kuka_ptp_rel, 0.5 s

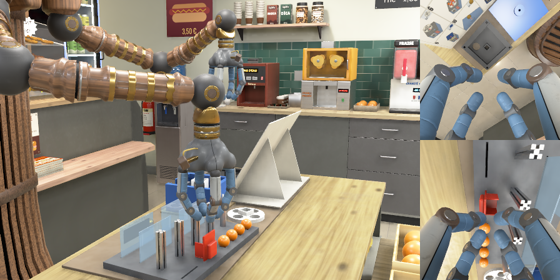R joints 58 72 -94 82 73 -84 -91, 731 -436 131, -1 1 -100, -45 89 1, 25, tips 0 -22 179, 22 0 179, 0 23 179, -22 0 179. L joints 51 68 -66 101 71 -115 117, 691 324 342, 0 0 -100, -24 -97 0, 40, tips 0 30 179, 30 0 179, 0 -30 179, -30 0 179. Torso joints 516. Base. Camera 890 -1460 493, -14 97 -18, 99 14 -1

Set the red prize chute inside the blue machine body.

R: PTP_REL {A1 -0.47, A2 -2.88, A3 -0.80, A4 -4.11, A5 -2.51, A6 2.82, A7 -0.22}
R: GRIP(24.8)
L: GRIP(40.6)
